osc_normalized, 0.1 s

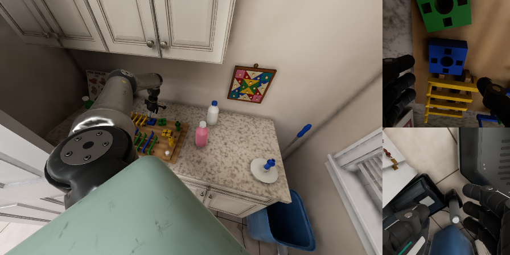R 60 -326 559, -1 0 -100, 0 100 0, 40, tips 0 -30 145, 23 28 146, 0 28 146, -23 28 146. L 404 771 1010, -15 26 -95, -82 -58 -3, 74, tips 0 47 145, 23 -45 147, 0 -45 147, -23 -45 147. Base. Head 45 48. Camera 109 57 1665, 47 47 -74, 70 -71 0

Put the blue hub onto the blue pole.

[0.000, 0.000, 0.000, 0.000, 0.000, 0.000, 0.36, 0.000, 0.000, 0.000, 0.000, 0.000, 0.000, 0.000, 0.000, 0.000, 0.000, 0.000, 0.000, 0.000, 0.000, 0.000, 0.000, 0.000, 0.000, -0.18, 0.000, 0.000, 0.000, 0.000, 0.000, 0.000, 0.000, 0.000, 0.000, 0.000, 0.000, 0.000, 0.000, 0.000, 0.000, 0.000, 0.000]
